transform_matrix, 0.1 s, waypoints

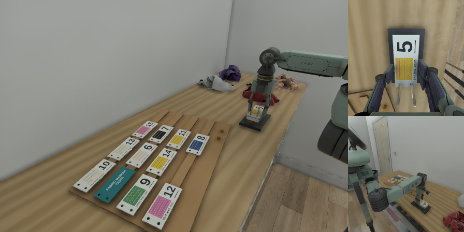R 541 -345 69, 0 -1 -100, -100 -8 0, 55. Base. Camera 296 501 479, 59 -64 -49, -73 -68 0
matrix: 0.077 -0.997 0.000 0.541 -0.997 -0.077 -0.009 -0.345 0.009 0.001 -1.000 0.069; gripper: 0.055
base: 0.000 0.000 0.000

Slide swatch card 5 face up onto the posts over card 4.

matrix: 0.077 -0.997 0.002 0.541 -0.997 -0.077 -0.002 -0.345 0.002 -0.002 -1.000 0.068; gripper: 0.068
